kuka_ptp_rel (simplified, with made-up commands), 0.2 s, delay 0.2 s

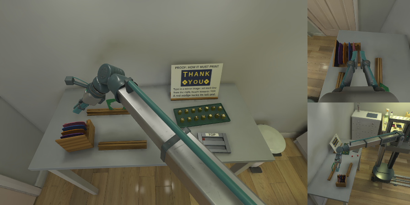R joints 55 91 190 195 45 -70 110, 710 -666 172, 75 10 -66, 13 -99 0, 6. Torso joints 620. Camera 405 -271 668, -2 -64 -77, -100 4 -2

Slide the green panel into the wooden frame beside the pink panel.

PTP_REL {A1 3.05, A2 -0.54, A3 -0.2, A4 -0.3, A5 0.81, A6 0.19, A7 -0.98}
GRIP(29.8)
